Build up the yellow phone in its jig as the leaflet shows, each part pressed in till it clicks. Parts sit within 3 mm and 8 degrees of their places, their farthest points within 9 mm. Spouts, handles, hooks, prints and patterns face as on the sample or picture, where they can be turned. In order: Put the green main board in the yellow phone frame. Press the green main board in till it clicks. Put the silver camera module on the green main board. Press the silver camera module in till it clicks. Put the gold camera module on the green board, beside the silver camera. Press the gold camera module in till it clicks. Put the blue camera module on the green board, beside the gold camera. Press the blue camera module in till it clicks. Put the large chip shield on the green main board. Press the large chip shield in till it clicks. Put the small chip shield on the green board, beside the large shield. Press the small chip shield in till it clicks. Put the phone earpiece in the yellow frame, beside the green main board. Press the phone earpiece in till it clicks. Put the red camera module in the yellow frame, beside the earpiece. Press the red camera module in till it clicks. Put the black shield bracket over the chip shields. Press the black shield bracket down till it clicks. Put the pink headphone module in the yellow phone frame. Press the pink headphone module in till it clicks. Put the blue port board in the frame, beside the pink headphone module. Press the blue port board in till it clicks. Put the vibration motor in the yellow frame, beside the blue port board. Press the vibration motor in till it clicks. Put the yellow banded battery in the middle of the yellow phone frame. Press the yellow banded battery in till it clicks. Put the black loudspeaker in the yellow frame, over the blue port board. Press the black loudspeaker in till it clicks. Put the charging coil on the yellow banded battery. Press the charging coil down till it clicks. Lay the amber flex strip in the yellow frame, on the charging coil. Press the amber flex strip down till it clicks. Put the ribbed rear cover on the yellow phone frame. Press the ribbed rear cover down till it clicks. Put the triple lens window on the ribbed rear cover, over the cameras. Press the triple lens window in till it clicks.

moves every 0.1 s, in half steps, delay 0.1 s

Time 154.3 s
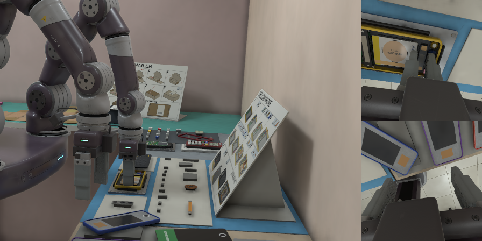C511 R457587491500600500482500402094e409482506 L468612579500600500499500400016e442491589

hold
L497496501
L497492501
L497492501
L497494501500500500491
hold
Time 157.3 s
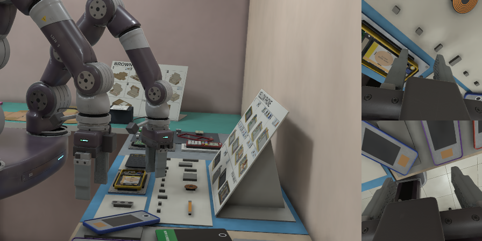C511 R457587491500600500482500402094e409482506 L487604580499600500556500417045e446492592

L549500500501464498500
L551502501501464498500
L551504501501462498500
L549508502498462499500
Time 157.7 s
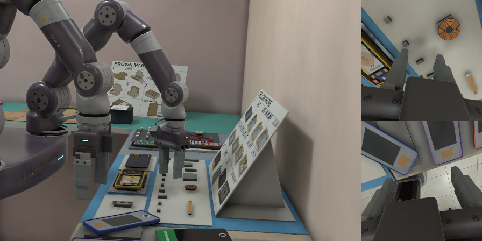C511 R457587491500600500482500402094e409482506 L498604580499600500576501436045e452496592

L547510502498462499500
L543512500501462498500
L536512501501464498500
L525512501501470498500
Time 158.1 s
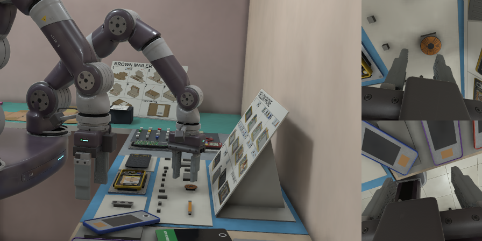C511 R457587491500600500482500402094e409482506 L508607580499600500591501459045e458502592

L514512501501476498500
L506508500
L502502501498496499500
hold
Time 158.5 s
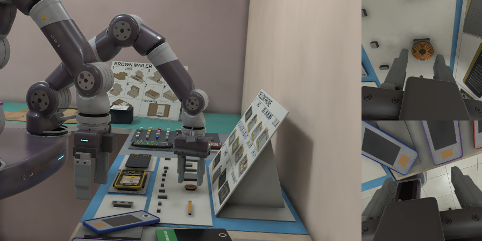C511 R457587491500600500482500402094e409482506 L511609580500600500596500473045e461505591

hold
L498506499
L498514499
L497516501
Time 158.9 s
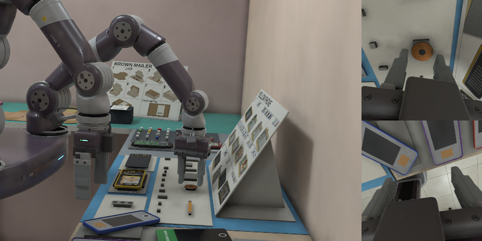C511 R457587491500600500482500402094e409482506 L512610580500600500596500473045e462505591

L497514501
L497508501
hold
hold
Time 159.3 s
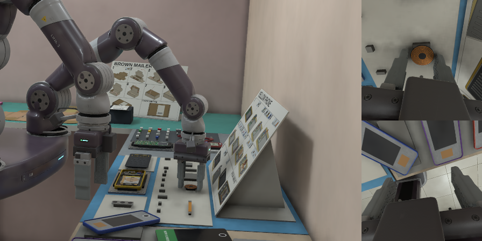C511 R457587491500600500482500402094e409482506 L512613580500600500596500473045e463507591

L497498501501500498492
hold
L500498500500500500500
hold
hold
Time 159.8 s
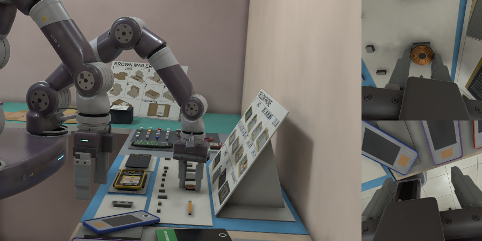C511 R457587491500600500482500402094e409482506 L512613580500600500596500473037e463507591

L497498501
hold
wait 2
L498494499
L498490499
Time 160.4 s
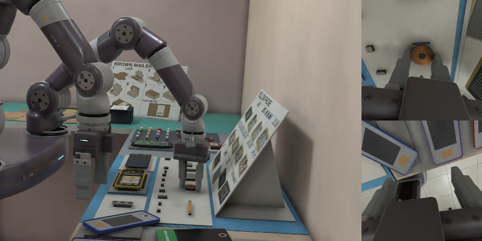C511 R457587491500600500482500402094e409482506 L512613580500600500596500473037e463507591

L497484501
L495482502
L485476505500504500500
L470472505500510500500
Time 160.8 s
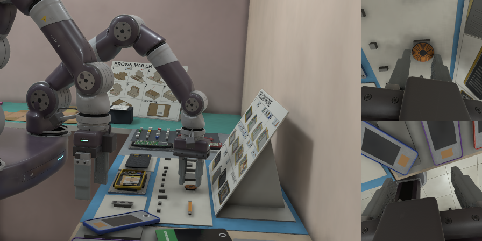C511 R457587491500600500482500402094e409482506 L511610580500600500596500473037e462505591

L446474511500518500500
L427478516502524501500
L411482518502530501500
L399486520500534500500
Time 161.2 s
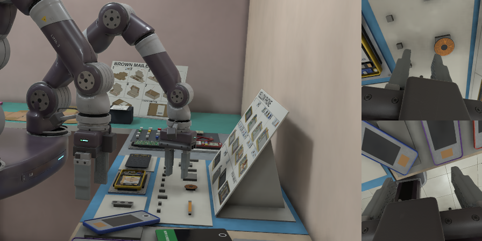C511 R457587491500600500482500402094e409482506 L499605583501600500591500459037e454498593

L396494523499536502500
L396502523501534503500
L408510519501530503500
L422516516499526502500
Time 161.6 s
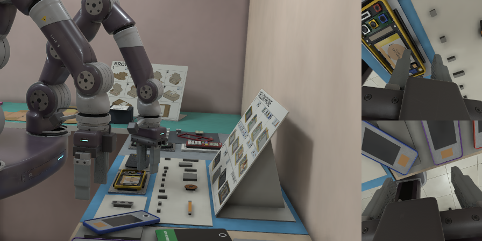C511 R457587491500600500482500402094e409482506 L478604587501600500578500438037e442489596

L444522512500520500500
L463522507502512501500
L481514503
hold
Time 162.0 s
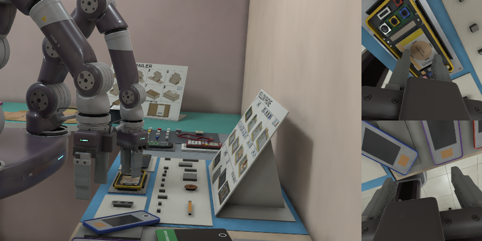C511 R457587491500600500482500402094e409482506 L467609589500600501570500428037e439488596

hold
hold
L512488498498496499508
L528476494498490499500
L551474490500482500500
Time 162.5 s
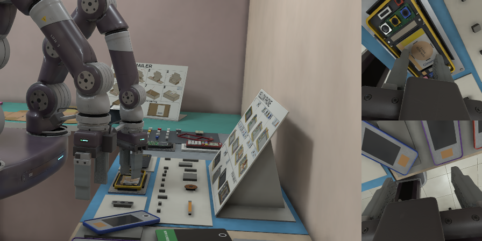C511 R457587491500600500482500402094e409482506 L468608589500600500571500429045e439488596

L568478486500476500500
L587484481500470500500
L596490480500466500500
L601498480500466500500
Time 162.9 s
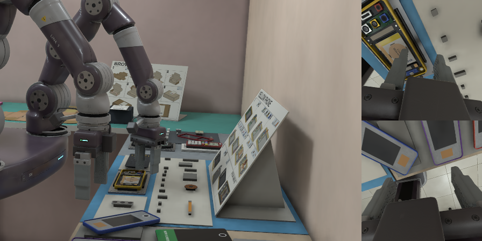C511 R457587491500600500482500402094e409482506 L482604586500600500582500442045e443490595

L601504480498466499500
L589512482499470497500
L575518485499474497500
L551522490501482498500
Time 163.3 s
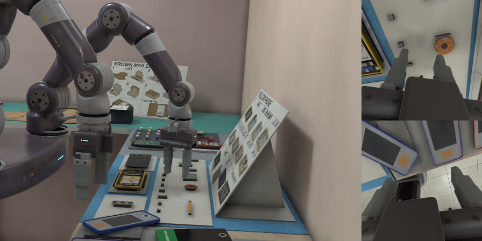C511 R457587491500600500482500402094e409482506 L503605582499600500593501463045e455499593

L533524494501488498500
L514516497499494497500
hold
hold
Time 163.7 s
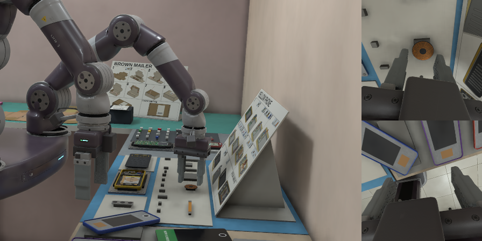C511 R457587491500600500482500402094e409482506 L512609580499600500596501473045e461505591

hold
L500506500
L500514500
L499516502
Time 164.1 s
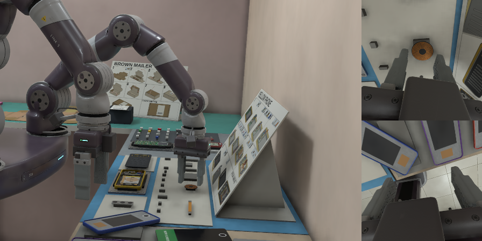C511 R457587491500600500482500402094e409482506 L512610580500600500596500473045e462505591

L497514501
L497508501
hold
hold
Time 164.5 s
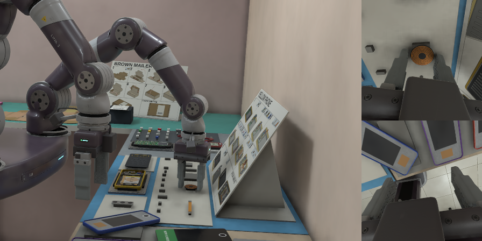C511 R457587491500600500482500402094e409482506 L512613580500600500596500473045e463507591

L498498499500500500491
hold
hold
L499498502
hold
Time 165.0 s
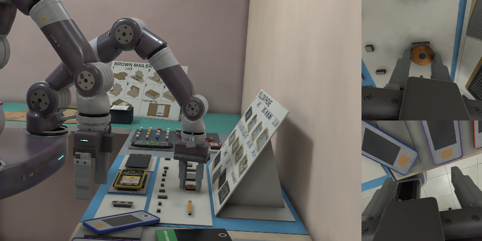C511 R457587491500600500482500402094e409482506 L512613580500600500596500473036e463507591

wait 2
L497494501
L497488501
L498484499
L496482500
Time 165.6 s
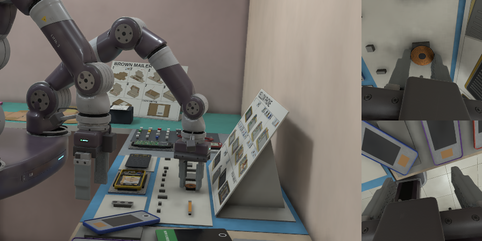C511 R457587491500600500482500402094e409482506 L512612580500600500596500473036e463507591

L486476503500504500500
L469472507500510500500
L446472511500518500500
L427476516500524500500
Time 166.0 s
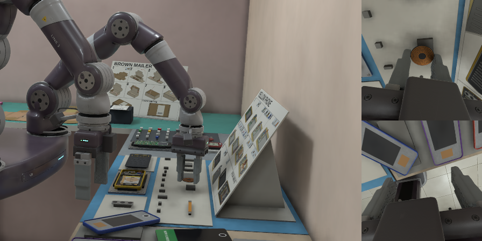C511 R457587491500600500482500402094e409482506 L509608581500600500595500470036e459503592

L410482520502530501500
L401488521502534501500
L395496520500536500500
L394502522499534502500
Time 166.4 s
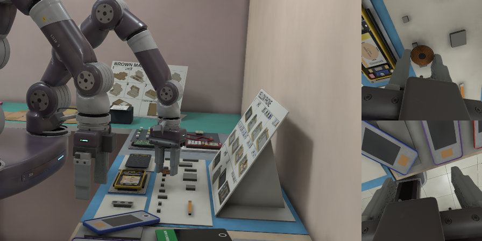C511 R457587491500600500482500402094e409482506 L491604584501600500587500451036e448493594

L406510520501530503500
L422516518501526503500
L444520512501518503500
L465522507500512500500
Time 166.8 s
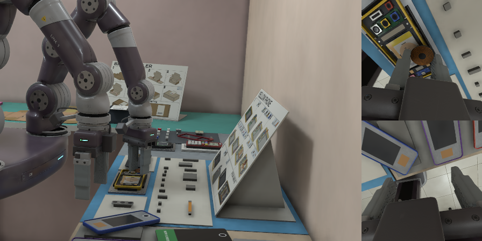C511 R457587491500600500482500402094e409482506 L472606588500600500574500432036e438488596

L481514503500506500500
hold
hold
hold
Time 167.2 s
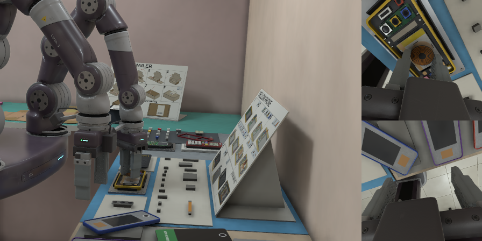C511 R457587491500600500482500402094e409482506 L467609589500600500570500428036e439489596

L500506500
L500512500
L500512500
L498508499
L497504501
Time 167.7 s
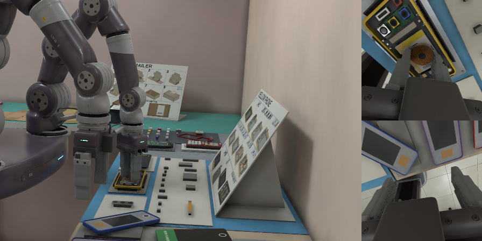C511 R457587491500600500482500402094e409482506 L468611589500600500570500429036e441490595

L497502501500500500504
hold
hold
hold
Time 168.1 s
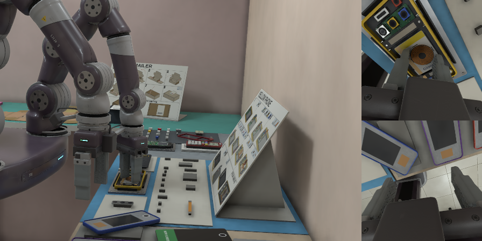C511 R457587491500600500482500402094e409482506 L468612589500600500570500429040e441490595

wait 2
L497494501
L497490501500498500500
L499490502500490500500
L499494502500482500473
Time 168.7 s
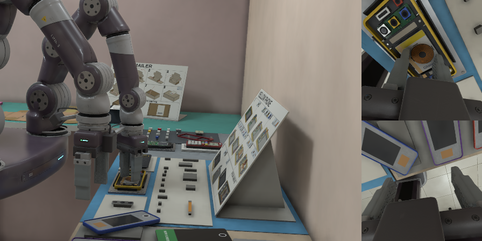C511 R457587491500600500482500402094e409482506 L467611589500600500571500429040e441490595

L501496503500472500500
L501498503500466500500
L501498503500462500500
L499498502500462500500
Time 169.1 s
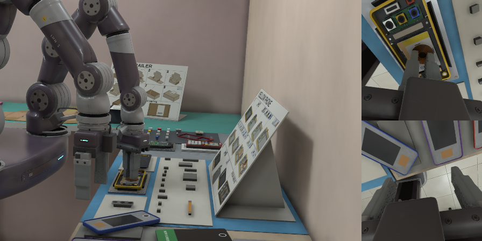C511 R457587491500600500482500402094e409482506 L468610589500600500584501446013e440490596

L499498502500462500500
L499498502500462500500
L501500503500462500500
L501500503501462498500
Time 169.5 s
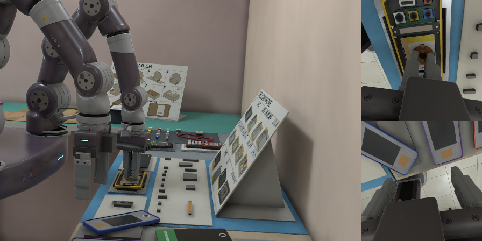C511 R457587491500600500482500402094e409482506 L468610589499600500596501472013e440490596

L501500503501462498500
L499500502500464500500
L499502502500478500500
L499504502
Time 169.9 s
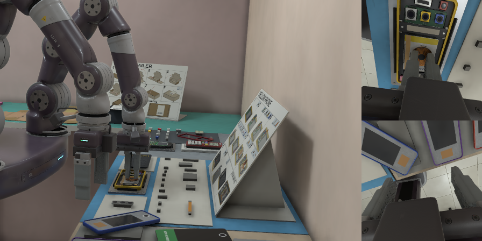C511 R457587491500600500482500402094e409482506 L469611590499600500600501498013e441490596

L497506501
L497508501
L497508501
L500510500
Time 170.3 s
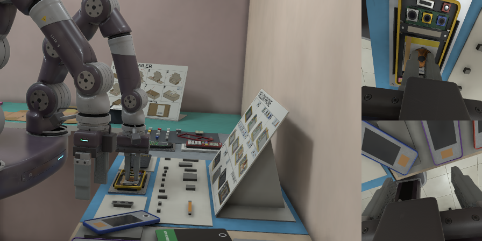C511 R457587491500600500482500402094e409482506 L469612590500600501600500499013e442491596

hold
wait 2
L500506500
L500500500
L500492500
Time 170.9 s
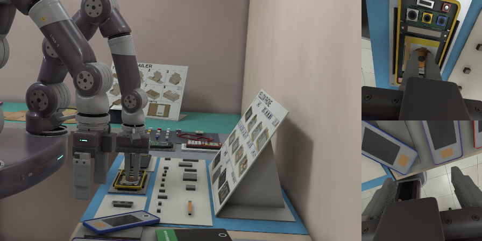C511 R457587491500600500482500402094e409482506 L469612590500600501600500499013e442491596

L501484498498500499517
L506482491
L514488480
L531490465
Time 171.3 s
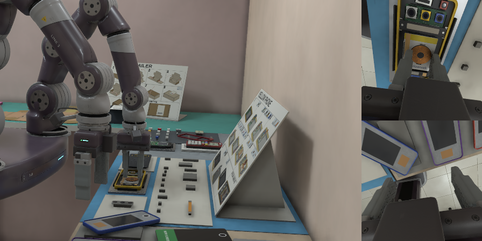C511 R457587491500600500482500402094e409482506 L470610589500600500600500499030e440489596

L543490451
L555492438
L562494430
L566494427
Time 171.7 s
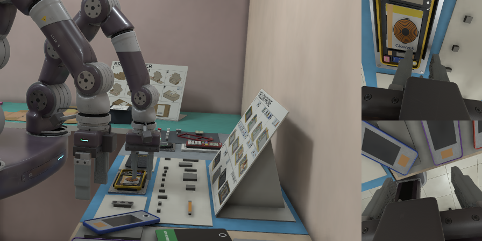C511 R457587491500600500482500402094e409482506 L478608579500600500600500499030e443492591

L563494428
L563496428
L564500426
L565502429
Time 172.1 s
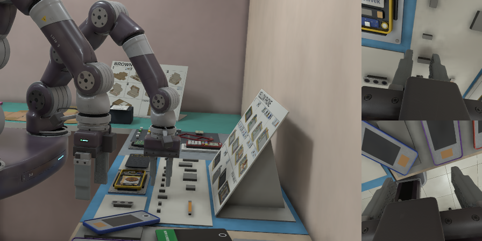C511 R457587491500600500482500402094e409482506 L492607564499600501600501499030e450498583

L564502431
L558504437
L547506448
L533506461
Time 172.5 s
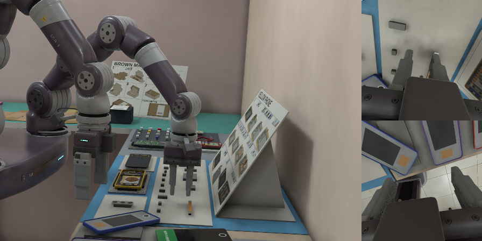C511 R457587491500600500482500402094e409482506 L506608550499600501600501499030e457508575

L520506476
L508504490
hold
L499498502
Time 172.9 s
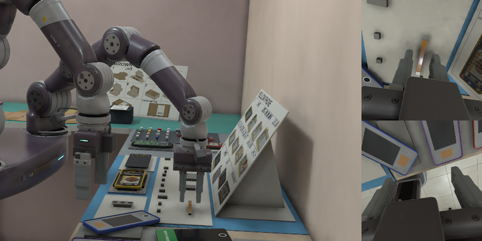C511 R457587491500600500482500402094e409482506 L511609544500600500600500499030e460514572

hold
L499500502500500500484
L499508502
L499514502
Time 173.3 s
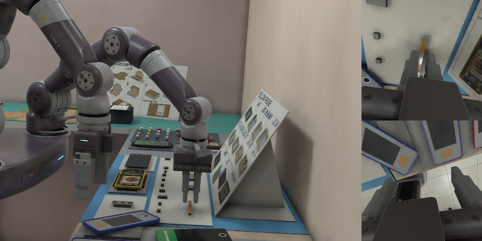C511 R457587491500600500482500402094e409482506 L511610544500600500600500499014e460514572

L499514502
L499512502
L499508502
hold
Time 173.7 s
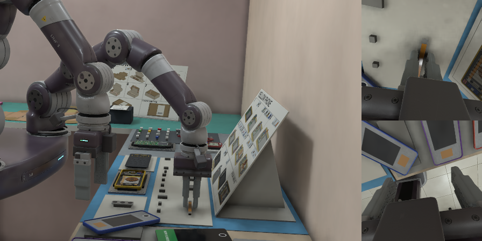C511 R457587491500600500482500402094e409482506 L511613544500600500600500499014e461515572

hold
L497498501500500500493
hold
hold
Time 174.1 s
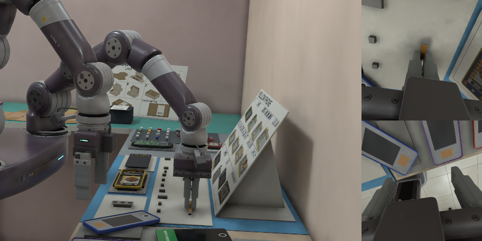C511 R457587491500600500482500402094e409482506 L511613544500600500600500499007e462516571

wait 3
L499498502
hold
hold
L499494502
L499490502
L499484502
